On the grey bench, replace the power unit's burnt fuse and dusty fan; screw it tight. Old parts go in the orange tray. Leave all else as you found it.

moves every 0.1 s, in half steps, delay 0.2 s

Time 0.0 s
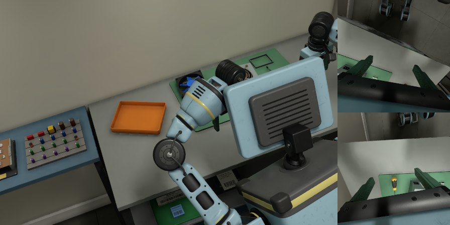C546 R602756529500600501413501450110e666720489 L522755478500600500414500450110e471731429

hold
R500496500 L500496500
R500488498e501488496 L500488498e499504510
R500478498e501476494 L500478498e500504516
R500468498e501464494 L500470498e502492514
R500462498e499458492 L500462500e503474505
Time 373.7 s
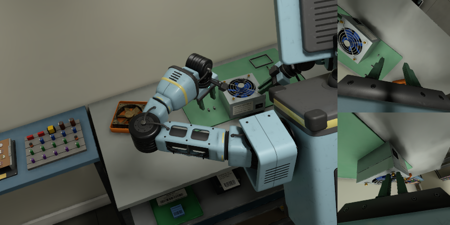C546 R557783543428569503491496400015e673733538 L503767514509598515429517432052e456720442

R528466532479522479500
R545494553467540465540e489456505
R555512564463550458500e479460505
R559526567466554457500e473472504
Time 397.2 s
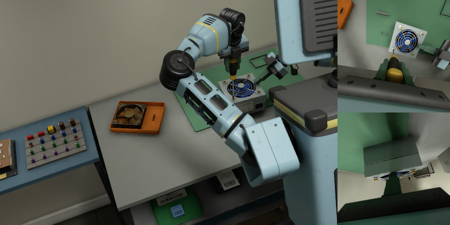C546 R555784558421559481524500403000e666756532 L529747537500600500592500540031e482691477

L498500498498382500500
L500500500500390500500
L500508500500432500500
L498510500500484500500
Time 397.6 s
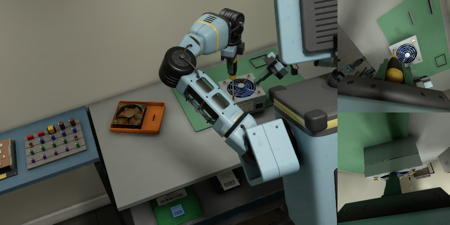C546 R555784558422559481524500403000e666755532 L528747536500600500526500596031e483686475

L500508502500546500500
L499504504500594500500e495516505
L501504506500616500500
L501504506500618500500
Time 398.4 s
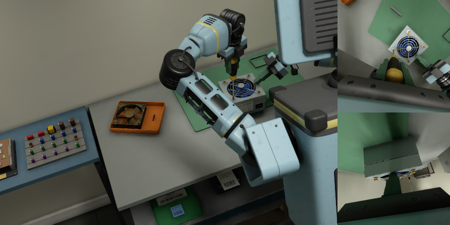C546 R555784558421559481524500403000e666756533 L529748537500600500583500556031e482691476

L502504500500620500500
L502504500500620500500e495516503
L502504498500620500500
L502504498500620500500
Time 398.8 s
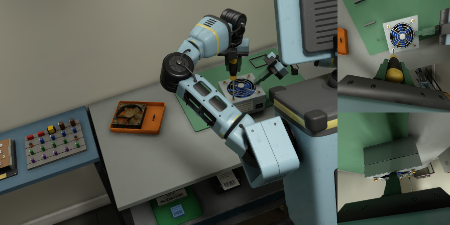C546 R555784558421559481524500403000e666756533 L530748537500600500592500461031e481695478

L500504498500620500500e494516501
L500504498500620500500
L498504498500618500500
L498504498500618500500e496514501
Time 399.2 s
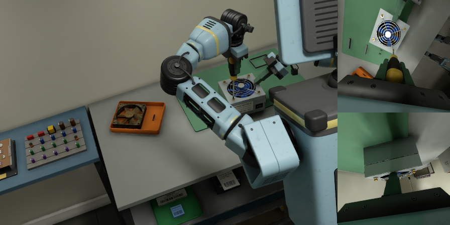C546 R555784558421559481524500403000e666756532 L530748536500600500538501408031e480697478

L496504497500618500500
L496504499500616500500
L496504499500616500500
L496504499500618500500e496510499
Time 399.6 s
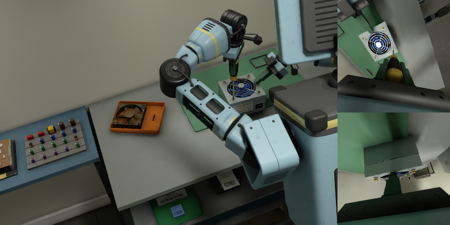C546 R555784558421559481524500403000e666755532 L530748535500600501443500418031e479702479

L494504501500618500500
L496504501500610500500
L498504502498568500500
L498504502498524500500
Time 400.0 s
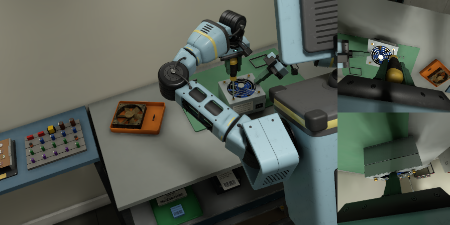C546 R555784558421559481524500403000e666755532 L529748535500600501402500481031e478703478

hold
hold
L500500500
L500494500500490500500
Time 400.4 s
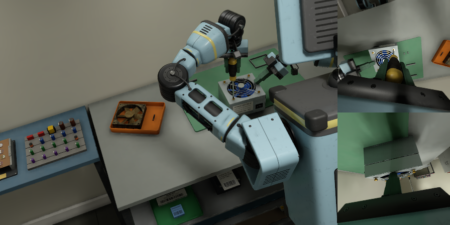C546 R555784558421559481524500403000e666755532 L529748535500600500401500513031e478705479

L502494500498450500500
L504496503498406500500e504482499
L504500503500386500500
L503498505500382500500
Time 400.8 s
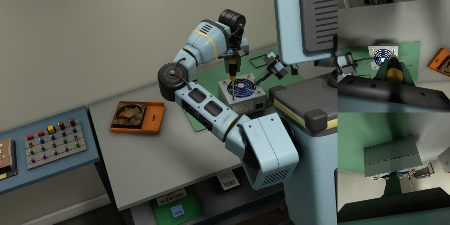C546 R555784558421559481524500403000e666755532 L529747535500600500401500487031e478704479

L503500505500384498500
L503500505500382498500e504482499
L501500504498382500500
L501500506498382500500
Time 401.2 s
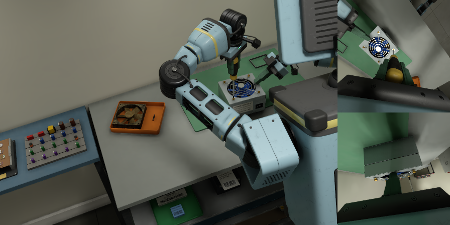C546 R555784558421559481524500403000e666756532 L530747535500600500456500410031e479700478

L499500506500382500500
L499500506500382500500e503482494
L497500504500382500500
L497500506500382500500
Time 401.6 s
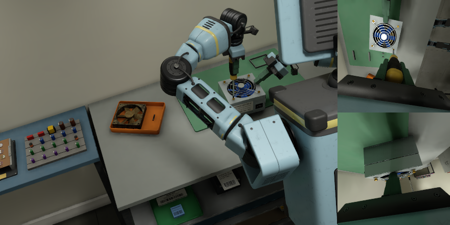C546 R555784558421559481524500403000e666756532 L530747536500600500532500405031e480698478

L497502504500384500500e505484497
L497500504500382500500
L495498503500382500500
L495498503500384498500e503480492
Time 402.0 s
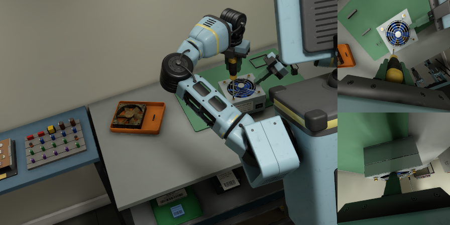C546 R555784558421559481524500403000e666755532 L530747537500600500594501465031e481694478

L494500501500382498500
L496500499498384500500
L496502497498384500500e507478493
L496500499500382500500
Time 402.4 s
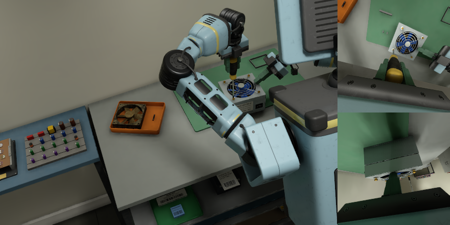C546 R555784558422559481524500403000e666755532 L529747537500600501587500550031e482690476

L498498498500382500500
L498500498498390500500
L498506500498432500500
L500510502500484500500
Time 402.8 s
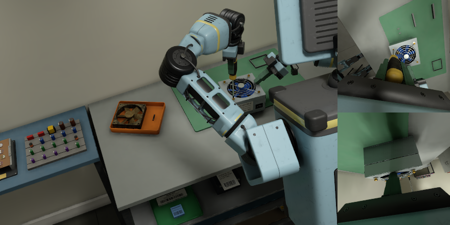C546 R555784558421559481524500403000e666756533 L528747536500600500507500600031e483685474

L500508502500544500500e498506502
L499506504500592500500e495514505
L501506504500614500500
L501506504500620500500
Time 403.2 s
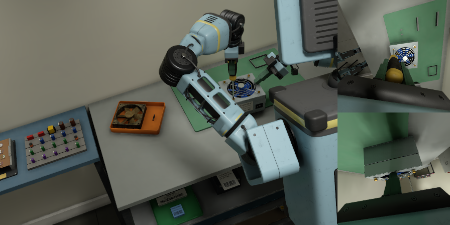C546 R555784558422559481524500403000e666756532 L528748536500600500531500595031e483686475

L501506504500622500500
L501506504500620500500e495518505
L504506503500618500500
L504506503500618500500
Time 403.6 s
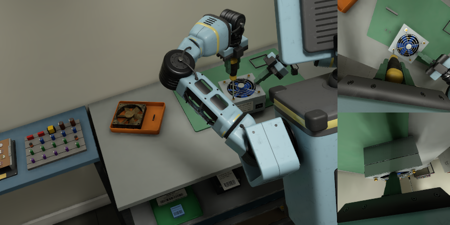C546 R555784558421559481524500403000e666756532 L529748537500600500593500536031e482691476

L502506500500620500500
L502506500500620500500
L502506498500620500500e495516503
L500506498500620500500
